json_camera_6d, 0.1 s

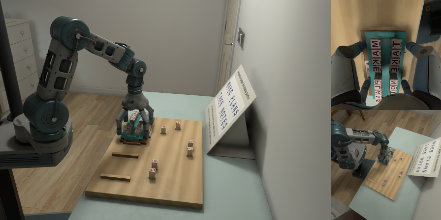R -128 69 1184, -3 90 43, -63 -35 69, 143, tips 0 -81 157, 81 0 157, 0 81 157, -82 0 157. Base. Camera 635, 3 -90 -43
{"arm": {"position": [-0.128, 0.069, 1.184], "rotation": [-0.778, 0.247, -0.578, -0.628, -0.351, 0.695], "gripper": 0.143, "thumb": [0.000, -0.081, 0.157], "index": [0.081, 0.000, 0.157], "middle": [0.000, 0.081, 0.157], "ring": [-0.082, 0.000, 0.157]}, "base": [0.000, 0.000, 0.000]}

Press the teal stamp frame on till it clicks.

{"arm": {"position": [-0.128, 0.065, 1.185], "rotation": [-0.778, 0.247, -0.578, -0.628, -0.351, 0.695], "gripper": 0.143, "thumb": [0.000, -0.081, 0.157], "index": [0.081, 0.000, 0.157], "middle": [0.000, 0.081, 0.157], "ring": [-0.080, 0.000, 0.157]}, "base": [0.000, 0.000, 0.000]}
